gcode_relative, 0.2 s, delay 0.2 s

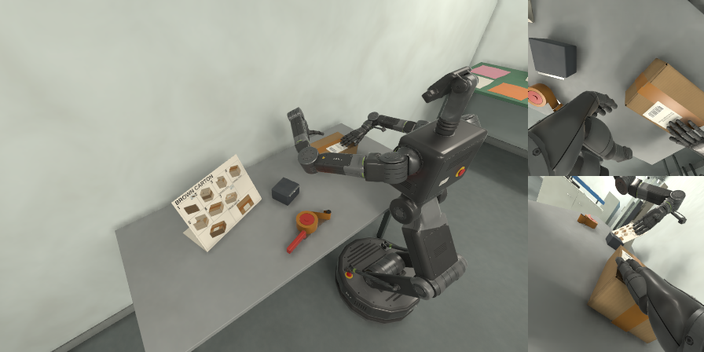R 523 -157 856, -1 37 -93, -2 93 37, 29, tips 55 104 74, 26 143 96, 4 154 102, -18 145 97, -41 125 83. L 518 148 1034, -32 -84 -44, 1 -47 88, 81, tips 15 1 124, 21 -95 126, 4 -95 125, -13 -95 122, -28 -94 107. Base. Camera -394 950 1876, 67 -32 -67, -50 -86 -8

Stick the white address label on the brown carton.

T1 G91 G1 X0.0 Y0.0 Z0.0 A0.0 B0.0 C0.0 S27.4
T2 G91 G1 X0.0 Y0.0 Z0.0 A0.0 B0.0 C0.0 S96.0
T2 M100 (index) 0.0 -2.7 -1.0
